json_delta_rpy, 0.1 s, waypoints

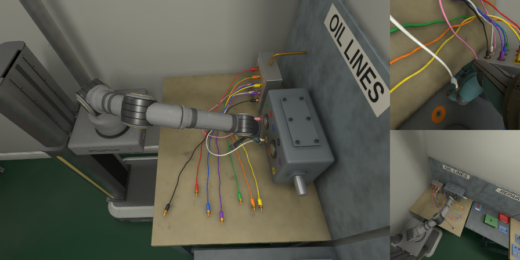R 640 -89 39, 57 -27 -78, -3 94 -34, 2, tips 15 29 90, 15 49 91, 6 38 52. Base. Camera 431 -516 810, -5 54 -84, 100 -1 -7

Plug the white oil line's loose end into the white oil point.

{"arm": {"position": {"x": 2.3, "y": -0.3, "z": 0.5}, "grip": 0.00, "thumb": {"thumb_x": 1.0, "thumb_y": 14.0, "thumb_z": -6.9}, "index": {"index_x": 3.0, "index_y": -13.5, "index_z": -7.9}, "middle": {"middle_x": 0.0, "middle_y": 0.0, "middle_z": 1.0}}, "base": {"forward": 0.0, "left": -0.2, "turn_left": 0.0}}
